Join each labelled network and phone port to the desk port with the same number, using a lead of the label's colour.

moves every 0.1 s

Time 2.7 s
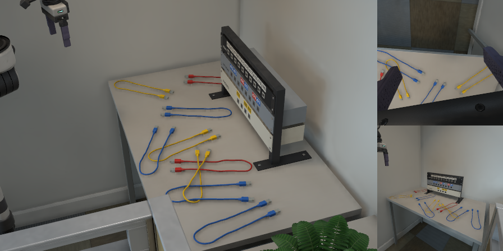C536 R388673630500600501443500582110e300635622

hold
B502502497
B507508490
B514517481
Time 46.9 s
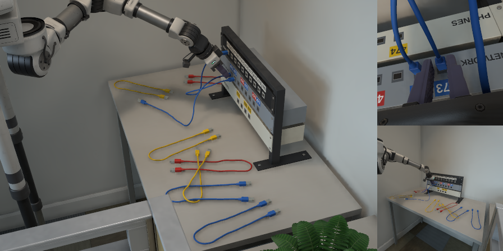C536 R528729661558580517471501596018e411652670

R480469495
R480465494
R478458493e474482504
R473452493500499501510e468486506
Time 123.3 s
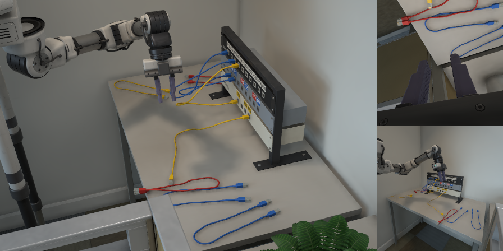C536 R477697566507594468599498516028e433683656

R494500500500500503500
hold
hold
R500502500
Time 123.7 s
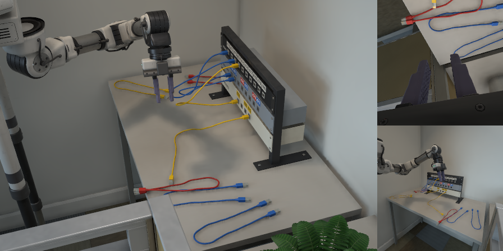C536 R476697566505594468599500516028e433683656

R500515500
R500530500
R500545500
R500553500e486530501
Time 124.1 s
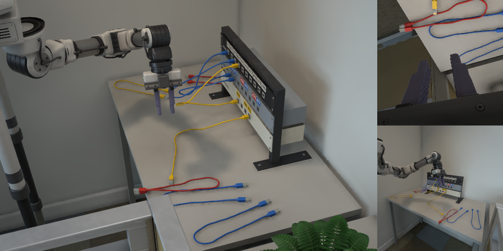C536 R476711566505594468599500516028e430691656

R500558499e484531501
R500559500e483530500
R499558500500501500500e483530499
R500555500500503500500e484526498
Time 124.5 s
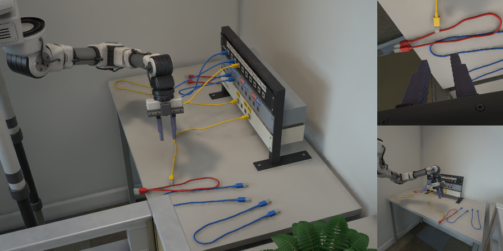C536 R476736566505594467599500515028e423704656

R500548500500507500500
R500540500500511499500
R499528500500513499500
R499518500500512500500
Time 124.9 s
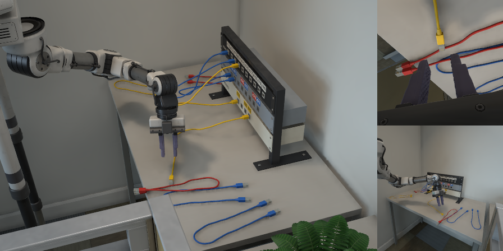C536 R476751566500594467600500499028e419711655

R500509500501507500500
hold
hold
hold
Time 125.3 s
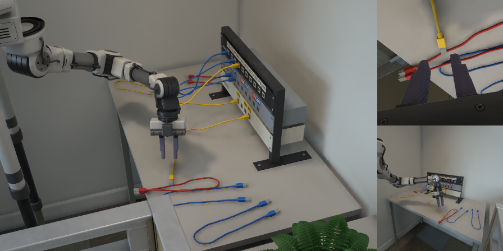C536 R476752566498595468600500495028e420711654

R501508498494501500500
R501517495489503500500
R501523494485503501500
R502524494485503501500
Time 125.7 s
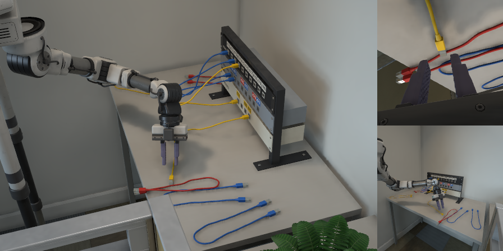C536 R476759565496588453600500492028e414717654

R502523495487503501500
R501521495491502500500
R501519497495501500500e493510496
R500517498e496506497
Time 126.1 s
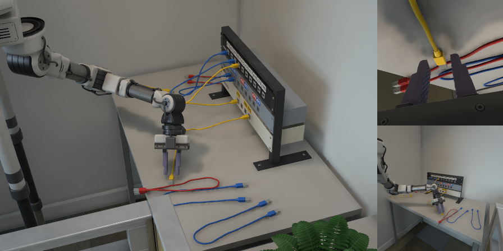C536 R477768563494582443599500489028e408725651

R500510499499500500500e498503499
hold
hold
hold
R500500500500500500472
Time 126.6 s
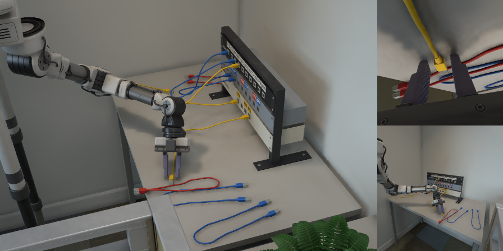C536 R476770563494582443599500489028e408726651

hold
hold
hold
hold
hold
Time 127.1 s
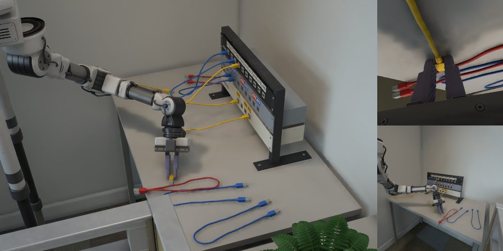C536 R476770563494582443599500489012e408726651

hold
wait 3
R501484505500497500500
R503468510500492500500
R507455520500483500500
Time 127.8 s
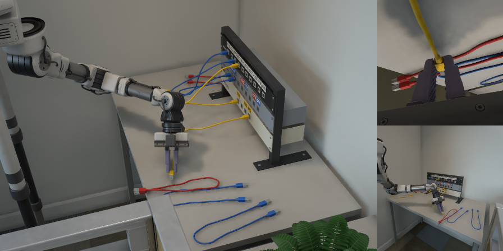C536 R477763565497582443600500494012e407724653

R510452528500476501500
R513452533500472501500e481487518
R514455531500471501500e485487515
R517460529500471500500e490489512
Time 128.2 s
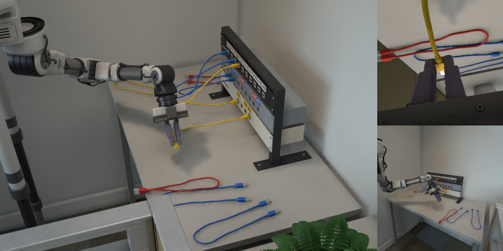C536 R482744577518582446595500532012e400719659

R519465526499471500500e495491508
R521469525499471500500
R522470524500471500500
R522471524500471500500
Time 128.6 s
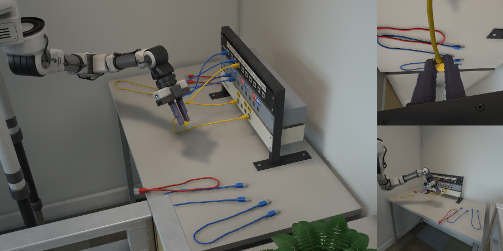C536 R490730587539582458574500568012e400715662

R522472524500471500500
R523472527500471501500
R524472531500470501500e518479504
R528473539501471502500e518475506
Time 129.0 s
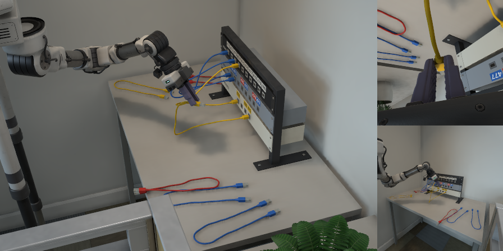C536 R500718599552582477540500592012e406709664

R530474547501472502500e518475504
R532477553500474502500e516476503
R532480554500476503500e515476503
R532487549501479503500e517478500
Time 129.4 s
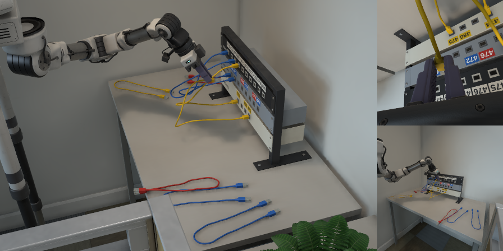C536 R512708619554584498503501600012e412699665

R531494541501481502500e517483497
R530502531500484501500
R529507523500487501500
R527512514501490500500
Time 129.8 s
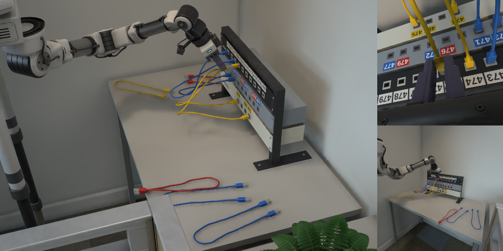C536 R525707633551585510479501598012e420693663

R523514509501492500500
R514510505
R505504502500498500500
hold
